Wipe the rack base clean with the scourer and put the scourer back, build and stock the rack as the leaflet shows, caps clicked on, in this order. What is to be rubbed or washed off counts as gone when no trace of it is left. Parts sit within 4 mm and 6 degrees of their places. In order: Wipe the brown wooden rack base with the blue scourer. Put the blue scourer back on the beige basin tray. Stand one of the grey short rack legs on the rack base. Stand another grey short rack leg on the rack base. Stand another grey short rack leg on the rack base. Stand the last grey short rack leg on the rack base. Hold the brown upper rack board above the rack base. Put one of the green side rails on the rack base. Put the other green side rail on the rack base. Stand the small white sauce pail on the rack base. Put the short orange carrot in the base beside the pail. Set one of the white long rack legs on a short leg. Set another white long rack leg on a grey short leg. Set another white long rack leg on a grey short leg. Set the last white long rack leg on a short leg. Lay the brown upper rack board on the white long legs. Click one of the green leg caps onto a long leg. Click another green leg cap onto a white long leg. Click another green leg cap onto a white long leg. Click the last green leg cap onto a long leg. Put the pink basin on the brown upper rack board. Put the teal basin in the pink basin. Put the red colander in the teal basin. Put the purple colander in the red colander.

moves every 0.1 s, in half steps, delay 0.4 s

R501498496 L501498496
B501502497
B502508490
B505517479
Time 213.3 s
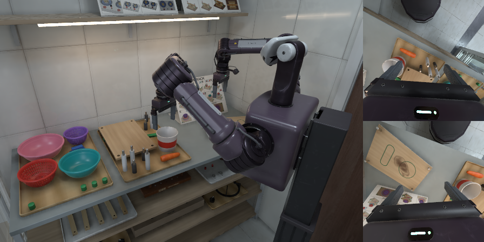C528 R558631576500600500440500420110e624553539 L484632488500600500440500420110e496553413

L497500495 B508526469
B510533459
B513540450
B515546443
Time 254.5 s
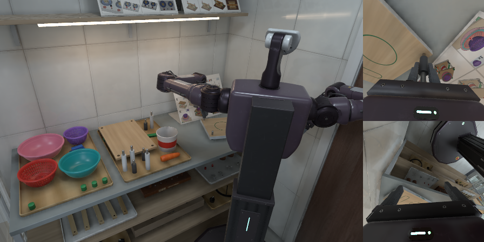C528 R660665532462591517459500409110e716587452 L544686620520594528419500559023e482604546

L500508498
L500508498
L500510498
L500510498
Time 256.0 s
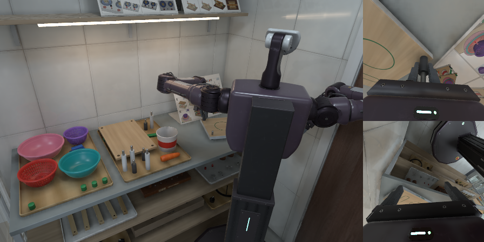C528 R660665531462591517459500409110e716587452 L544691620520594528419500559023e483605546

L493438497
L472420492502498498500
L445420483503496497500
L422438478505496497500
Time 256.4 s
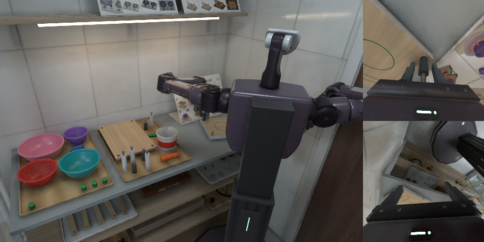C528 R660665532462591517459500409110e716587452 L544689620520594528420500559044e482605546

L405460476505494497500
L398476473505492497500
L398484473505492497500
L398486473505492497500
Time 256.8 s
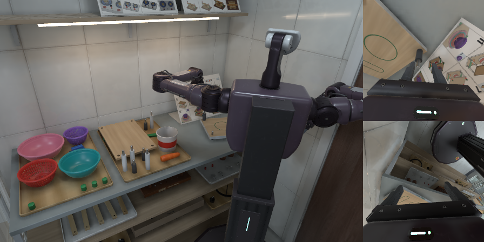C528 R660665531462591517459500409110e716587452 L534673617521593531418500557044e474601536

L396486474507492496500
L396484474507492496500
L398484473507492496500e483508434
L398486473507492496500e489512439
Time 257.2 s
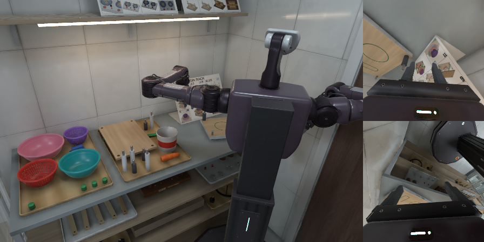C528 R660665531462591517459500409110e716587452 L511669611522591536415499552044e465602519

L398486473505492497500e492510446
L400486473505492497500e496510454
L404490474505492497500
L422496478505494497500
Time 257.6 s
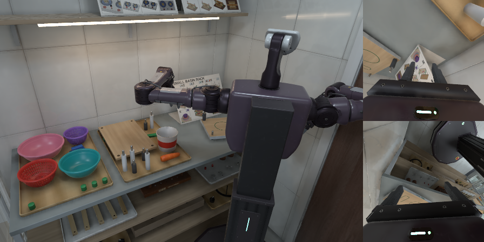C528 R660665531462591517459500409110e716587452 L488666605522588543412499547044e460604502

L437502483505496497500
L446510485504496499500
L448520485504496499500
L445542483503496497500
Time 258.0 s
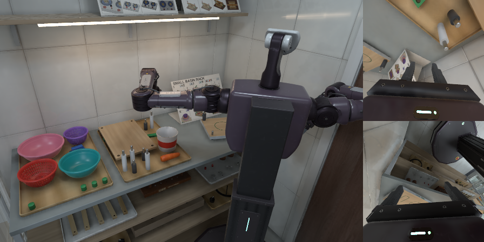C528 R660665531462591517459500409110e716587452 L467664600522585548409500542044e460605493

L443562482504494499500
L449560485504496499500
L461548488504496499500
L480524494
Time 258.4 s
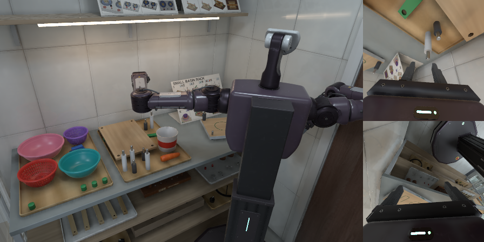C528 R660665531462591517459500409110e716587452 L455670597522583551408501540044e460605490

L497504497
hold
hold
hold
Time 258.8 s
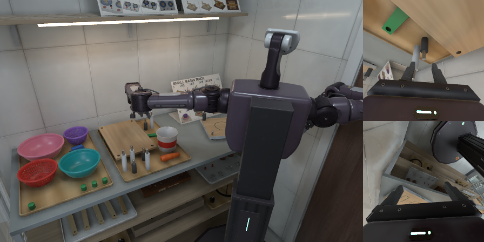C528 R660665531462591517459500409110e716587452 L446680595522582553407500537044e460606490

hold
hold
L504498499
hold
hold
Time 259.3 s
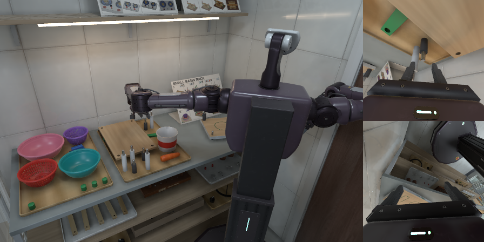C528 R660665531462591517459500409110e716587452 L446680595521582553407500537044e460606489

L502496498
hold
L502510498e499508504
L503534497
L503552497
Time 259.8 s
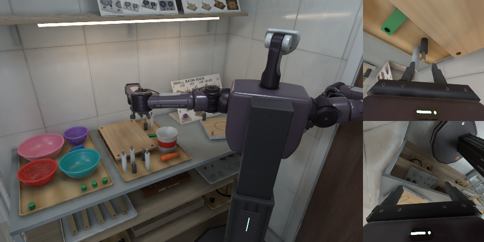C528 R660665531462591517459500409110e716587452 L447680595521582553407500537044e460606489

L503556495
L501548496
L501538496
L501524496500500500460
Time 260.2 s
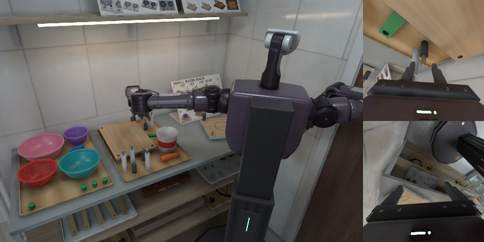C528 R660665531462591517459500409110e716587452 L447687595521582553407500537044e460607491

L502508498500500500460
L502500500500500500460
hold
hold
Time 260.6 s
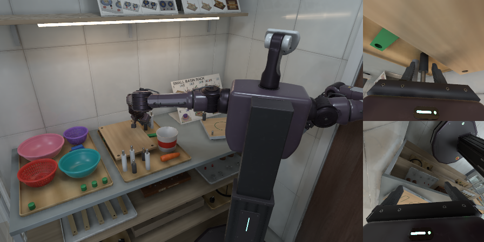C528 R660665531462591517459500409110e716587452 L447696594521582553407500537044e460607493

L502498498500500500467
hold
hold
hold
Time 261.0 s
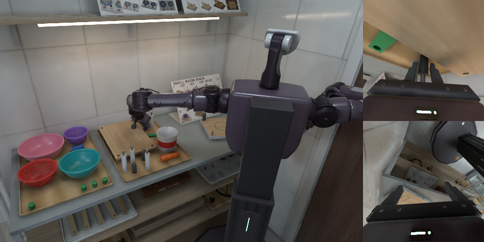C528 R660665531462591517459500409110e716587452 L447697595522582553407500537023e460607494

hold
hold
hold
L501498496
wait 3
L502466498
L505430497
L514406497500502500500e501498475
L524396497500504500500e500500480
L532392497500506500500e502500483
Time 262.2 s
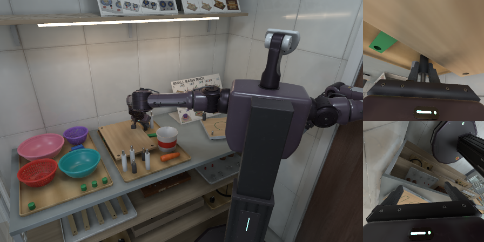C528 R660665531462591517459500409110e716587452 L447696594522582553407501537023e460607493

L538398496500506500500e500498490
L559424497500510500500
L581456495500514500500
L599482493502516500500
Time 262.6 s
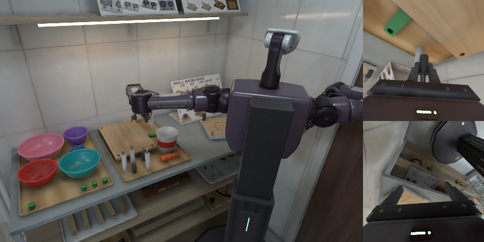C528 R660665531462591517459500409110e716587452 L450675594522582553408500539023e460607487

L609498492502518498500
L615506493500518498500
L615508493500518500500e499504513
L613508492500518500500e500508516
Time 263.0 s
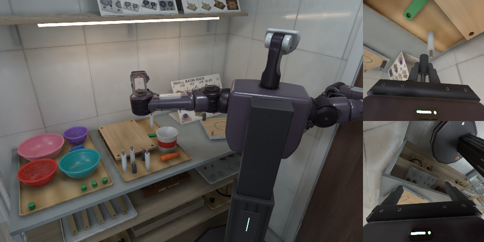C528 R660665531462591517459500409110e716586452 L465662593526582551411500546023e460606484

L611506492500518500500e499506525
L613506492500518500500
L613506492500518498500
L612508490500518498500
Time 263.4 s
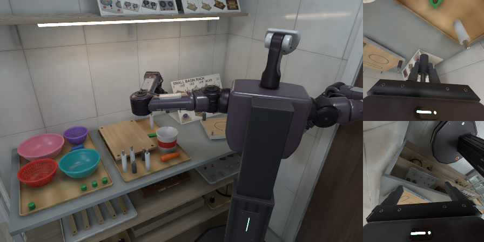C528 R660665531462591517459500409110e716587452 L490664593533582547418500558023e460607486

L611506492502518500500
L611506492502518500500
L610506490500518500500
L610506490500518500500
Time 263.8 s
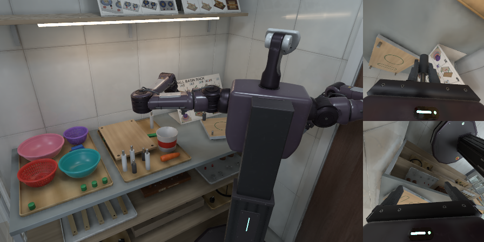C528 R660665531462591517459500409110e716586452 L514666592539582542427500568023e460606495

L611506492500518500500
L611506492500518500500
L610506490500518500500
Re500500500 L610506490502518500500e547488592
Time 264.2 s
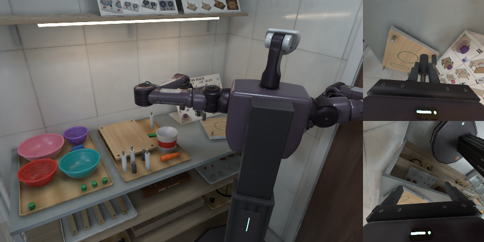C528 R660665531462591517459500409110e716587452 L539668590544582536437500578023e462603510

L608508490502518498500e557488590
L607506493500518500500e564490588
L610506490500518500500e574494586
L610506490500518500500e579498579
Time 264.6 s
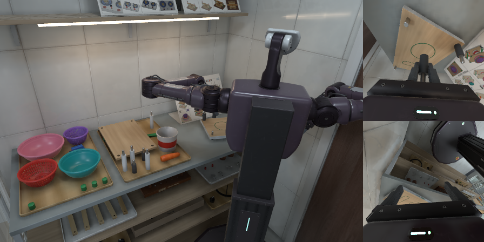C528 R660665532462591517459500409110e716587452 L564670589549582529448500586023e470601530

L608506490500516498500e587496571
L608506490502516498500
L608506490502518500500
L608504490500518500500
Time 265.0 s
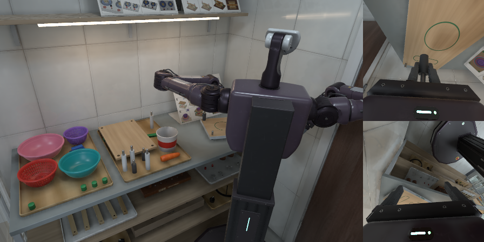C528 R660665531462591517459500409110e716586452 L589672588552582522461500592023e486600549

L607508491500518500500
L599508493502516500500e599504529
L587508493502514500500e584500520
L554520494500510498500
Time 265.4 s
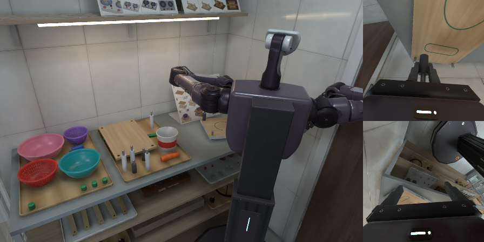C528 R660665531462591517459500409110e716587451 L613673586555582515473500596023e506600562

L524532497
L504524499
L498506498502500500500
hold
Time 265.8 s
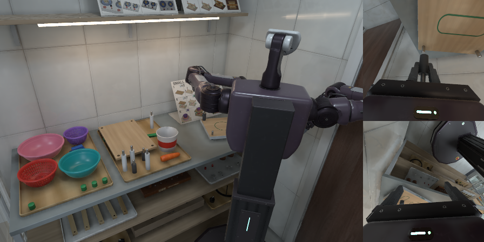C528 R661665531462591517459500409110e716587451 L635676585556582509485500599023e524602567

hold
hold
hold
L494498501
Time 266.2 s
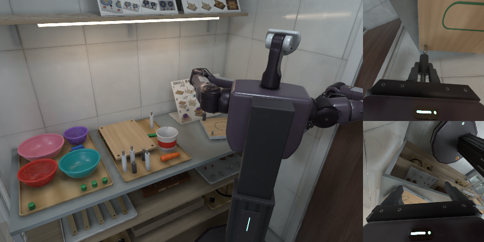C528 R660665531462591517459500409110e716587451 L636680585557582508486500599023e525603567

L492498502
hold
hold
hold
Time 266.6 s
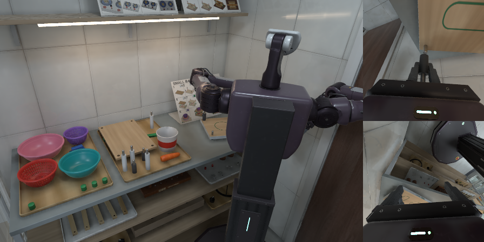C528 R661665531462591517459500409110e716587451 L636680585556582508486500599023e525603567

L498500498
L498504498
L500508498500500498500
L500510498
L498510498
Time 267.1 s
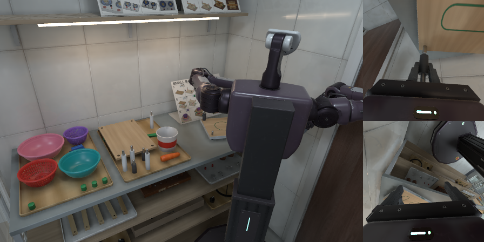C528 R661665531462591517459500409110e716587451 L636680585556582508486500599023e525604567

L498508498
L500508498
L500510498
L498510498
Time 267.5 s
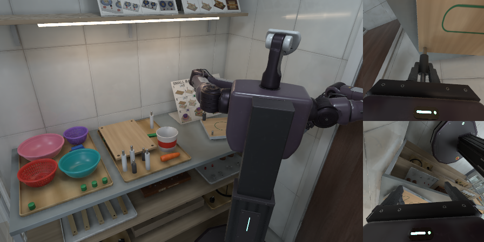C528 R661665532462591517459500409110e716587451 L636683585557582508486500599023e525605567

L496510499
L498510498
L498510498
L498508498
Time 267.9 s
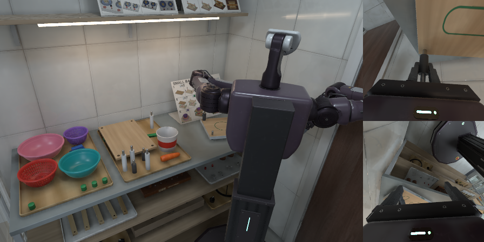C528 R661665532462591517459500409110e716587451 L636685585557582508486500599023e526607567

L498508498
L498510498
L498510498
L498508498
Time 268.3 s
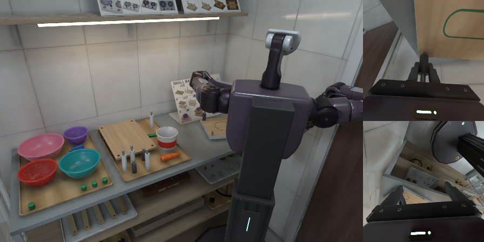C528 R661665531462591517459500409110e716587451 L636688585557582508486500599023e526608567

L498508498
L498506498
L495506497
hold
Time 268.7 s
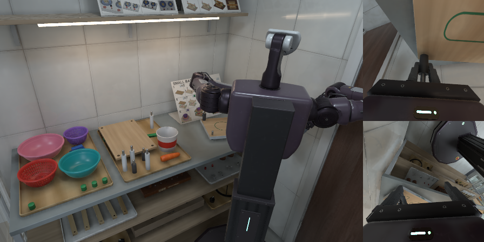C528 R661665532462591517459500409110e716587451 L636690586557582508486500599023e526609567

hold
L495506497498500500521
hold
L497504497
hold
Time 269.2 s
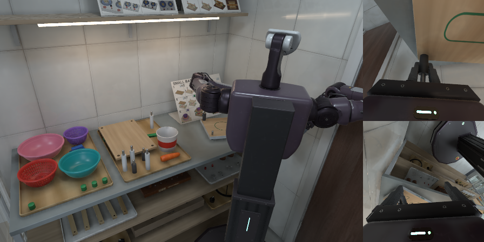C528 R661665531462591517459500409110e716587452 L636690586557581508486500599023e526610567

hold
hold
L496492499
L496468499e496478501
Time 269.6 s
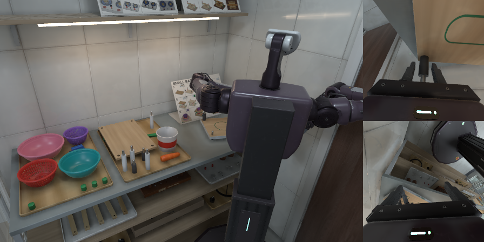C528 R661665532462591517459500409110e716587451 L636691585557582508486501599044e526610567

L493442497e497464503
L482436494502504500500
L468444486500506500500
L444452478500508500500
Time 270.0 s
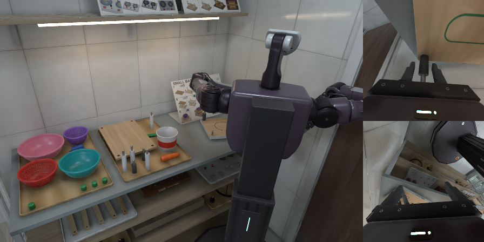C528 R661665531462591517459500409110e716587451 L636688585557582508486501599044e526608567

L421464468500512500500
L407478461500516500500
L401488458500518500500e410490464
L396494455498518500500e412490456
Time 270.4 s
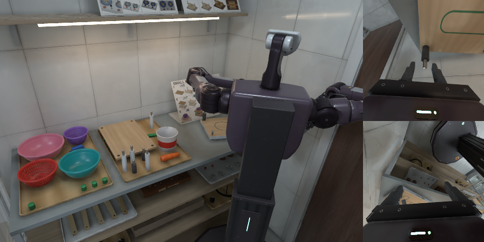C528 R661665531461591517459500409110e716587451 L629676583557582506489500599044e517601565

L396496455498518500500e409492448
L396496457500518500500
L396498457500518500500
L394496456500518500500
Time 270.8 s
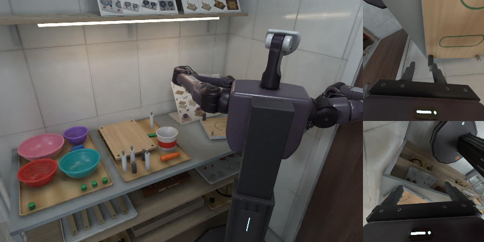C528 R660665532462591517459500409110e716586452 L608672574558582499502500600044e497599557

L394496456498518500500
L394496456498518500500
L396496457500518500500
L396496457500518502500
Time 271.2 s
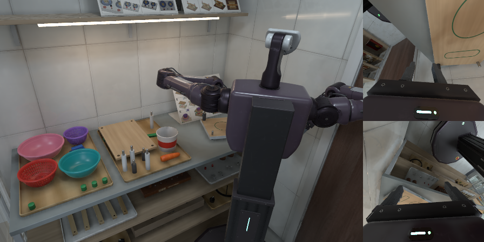C528 R660665532461591517459500409110e716586452 L585671564557582492515500599044e478599541

L396496457498518502500
L394496456498518500500
L394496458500518500500
L394496456500518500500
